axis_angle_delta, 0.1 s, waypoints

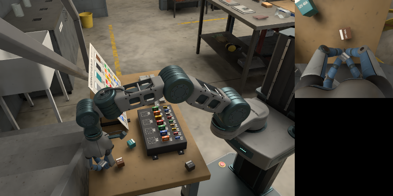R 715 -105 38, 0 0 -100, 88 48 0, 21, tips 0 -20 156, 20 0 156, 0 20 157, -20 0 156. Base. Camera 760 437 745, -33 -71 -62, -89 46 -5

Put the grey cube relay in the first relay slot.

position: 0.0 0.0 1.4; gripper: 0.7; thumb: 0.0 2.1 -1.2; index: -3.2 0.0 -2.1; middle: 0.0 -3.3 -2.2; ring: 3.2 0.0 -2.1
base: 0.0 0.0 0.0
